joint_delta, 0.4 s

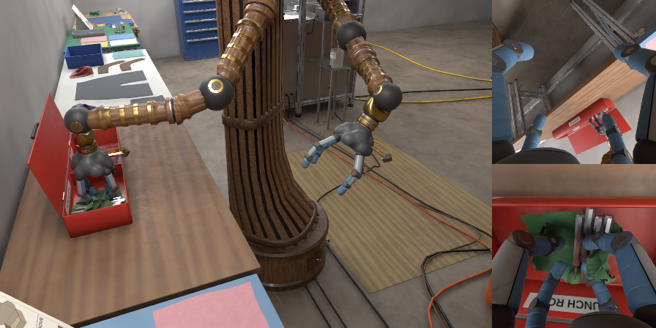R joints 89 48 66 64 -49 -87 -56, -288 -838 896, -8 7 -99, 4 -100 -7, 44, tips 0 -32 179, 32 0 179, 0 32 179, -32 0 179. L joints -49 59 -34 27 65 -75 -169, 407 -547 990, -44 -39 -81, 70 -72 -2, 160, tips 0 89 179, 90 0 179, 0 -90 179, -90 0 179. Torso joints 529. Base. Camera 643 -1505 1599, -41 76 -51, 89 46 -3

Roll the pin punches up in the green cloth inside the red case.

R502498492498490500505513t500492500i508500500m500508500r492500500 L500500500500500500500499t500500500i501500499m500501500r500500499 B500500500
